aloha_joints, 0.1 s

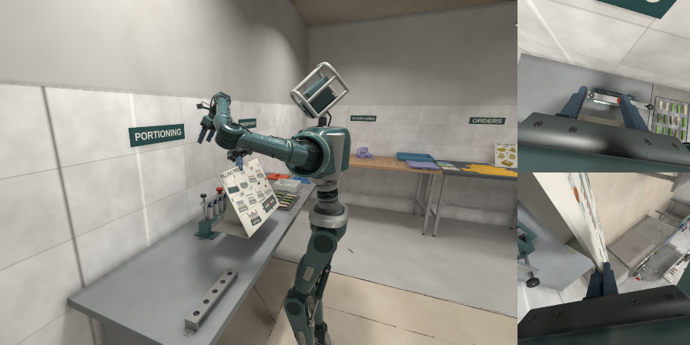R joints 82 6 -72 81 -65 75 -8, 381 152 361, -40 61 -68, -86 -1 50, 2. L joints 110 41 -78 94 82 -97 -128, 544 199 494, 50 1 -87, 1 -100 -1, 60. Torso joints 488. Base. Camera -157 1169 638, 38 -89 -25, -92 -40 1
[1.913, 0.718, -1.355, 1.641, 1.433, -1.685, -2.237, 0.54, 1.427, 0.111, -1.250, 1.422, -1.133, 1.314, -0.131, 0.02, 0.488, 0.000, 0.000, 0.000]

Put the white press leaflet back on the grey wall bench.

[1.913, 0.717, -1.355, 1.642, 1.433, -1.684, -2.236, 0.54, 1.436, 0.006, -1.266, 1.314, -1.151, 1.293, -0.143, 0.00, 0.488, 0.000, 0.000, 0.000]
